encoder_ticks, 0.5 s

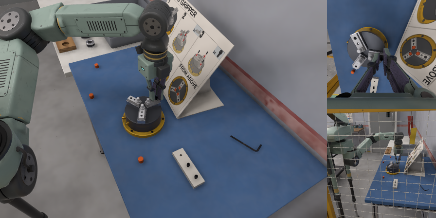R joints -73 110 73 109 66 99 -139, 646 109 104, 0 0 -100, 99 15 0, 9. Torso joints 591. Camera 419 -334 601, 33 57 -75, 88 -47 4
1213,3296,2880,3284,2798,3171,467,9,591

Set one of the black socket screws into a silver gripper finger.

1236,3255,2860,3275,2827,3211,874,6,593
